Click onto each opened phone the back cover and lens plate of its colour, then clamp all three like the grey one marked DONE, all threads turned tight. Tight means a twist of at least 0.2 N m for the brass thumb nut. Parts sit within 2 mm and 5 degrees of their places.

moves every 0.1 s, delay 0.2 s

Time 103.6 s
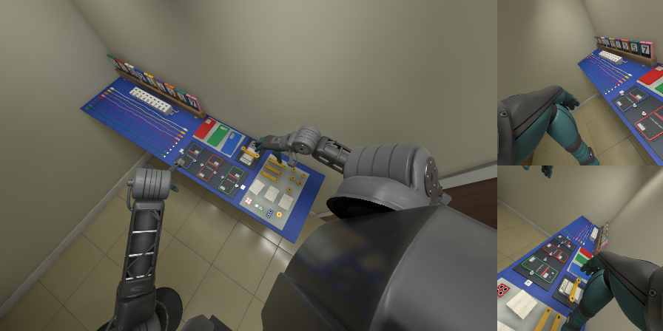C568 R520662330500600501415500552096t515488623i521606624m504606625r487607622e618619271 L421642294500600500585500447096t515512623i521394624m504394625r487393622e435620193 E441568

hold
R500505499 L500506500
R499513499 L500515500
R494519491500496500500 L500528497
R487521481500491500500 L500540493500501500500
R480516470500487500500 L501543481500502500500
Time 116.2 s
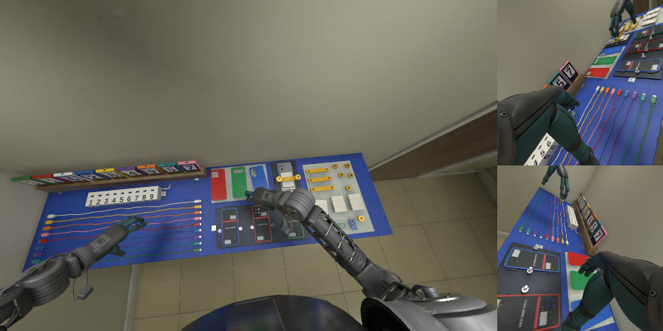C568 R511675277500600501408500539091t515493624i524597625m506600625r490540566e598644209 L393668243500600500457500410096t515512623i521394624m504394625r487393622e368547172 E491569

R501503532503482501500t500509501i500496501m500494500r500500498
R501503532502482500500t500494499i500504500m501501500r500500501
R501504531502482500500e492497536
R501505531502482500500i500504499
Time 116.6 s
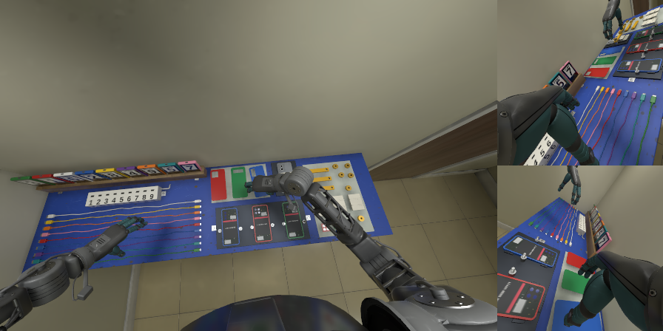C568 R512677291498600504401498515079t515501625i524594626m506596625r490540565e599643226 L393668243500600500457500410096t515512623i521394624m504394625r487393622e368547172 E491569

R501510529502483500500
R501516527503485500500
R501528519502489500500
R500536511501493500500
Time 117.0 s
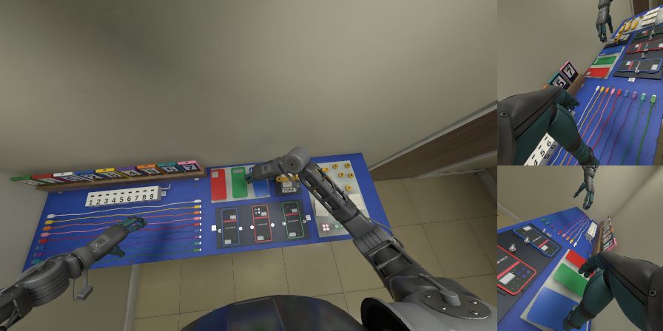C568 R512679304497600507401498488086t515497625i524597626m507597625r490540566e595641241 L393668243500600500457500410096t515512623i521394624m504394625r487393622e368547172 E491569

R500533505
R500522503501499500500
R501510501
R500503500
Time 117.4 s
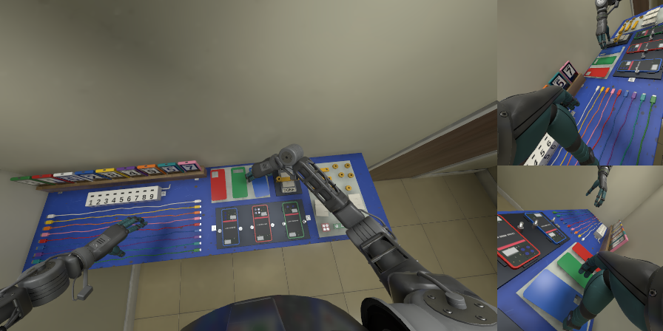C568 R512692310496600508403498477086t515496625i524597625m507597625r490540566e591641245 L393668243500600500457500410096t515512623i521394624m504394625r487393622e368547172 E491569

R500500500
R500500500
R501501500
R501506501
R501512502
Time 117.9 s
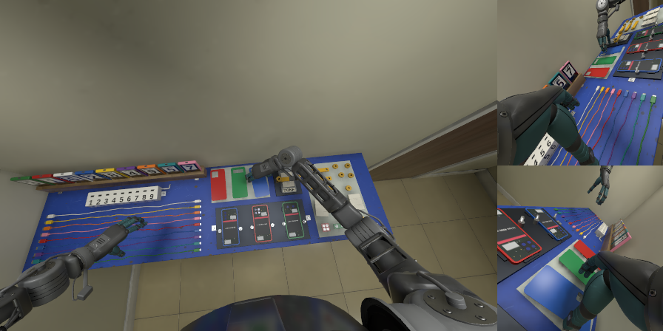C568 R512694310496600508403498477086t515496625i524597625m507597625r490540566e591641245 L393668243500600500457500410096t515512623i521394624m504394625r487393622e368547172 E491569

R501517502499501500500
R501518502
R500516502
R500513501
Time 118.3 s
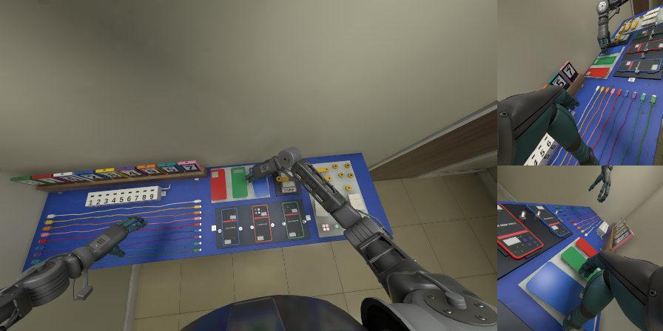C568 R513699311496600508403498477086t515496625i524597625m507597625r490540566e590641245 L393668243500600500457500410096t515512623i521394624m504394625r487393622e368547172 E491569

R500510500
R500508500
hold
hold
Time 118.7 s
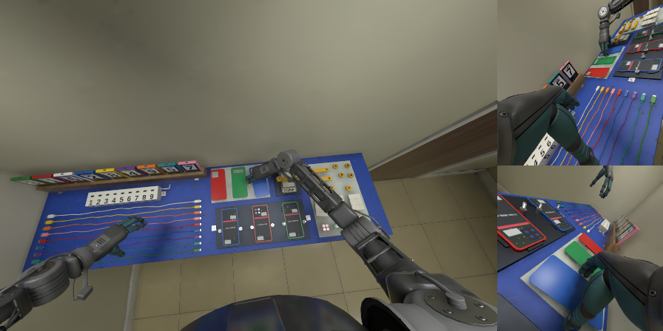C568 R513705311496600507403498477086t515496625i524597625m507597625r490540566e588642245 L393668243500600500457500410096t515512623i521394624m504394625r487393622e368547172 E491569

Rm499501500
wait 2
R499500500
R498499501t500504499i500494500m499495500
hold
Rt500499500m500495500
